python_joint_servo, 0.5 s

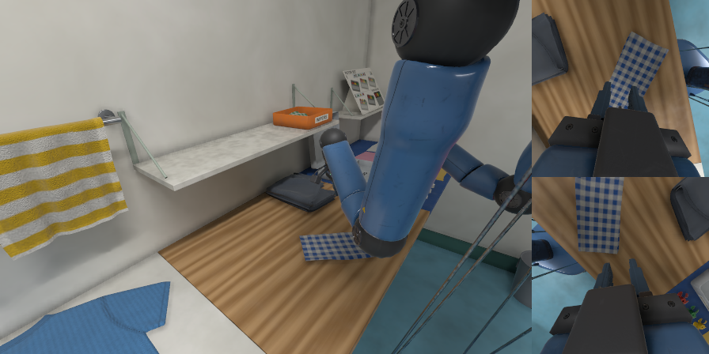R joints -7 5 111 17 -106 -78, 479 -101 982, 13 29 -95, 99 0 14, 32. L joints -13 6 110 15 -104 -73, 478 65 982, 13 -29 -95, -99 0 -14, 34. Torso joints 779. Base. Camera -173 524 1408, 88 -25 -41, -31 -95 -6
right.servo_j([-0.126, 0.093, 1.940, 0.289, -1.842, -1.359])
right.gripper.move(0.032)
left.servo_j([-0.231, 0.113, 1.917, 0.266, -1.819, -1.272])
left.gripper.move(0.034)
torso.move(0.779)
base.move(0.000, 0.000, 0.000)

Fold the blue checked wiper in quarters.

right.servo_j([-0.124, 0.093, 1.939, 0.291, -1.842, -1.361])
left.servo_j([-0.234, 0.114, 1.915, 0.265, -1.818, -1.270])
base.move(0.000, -0.064, 0.167)
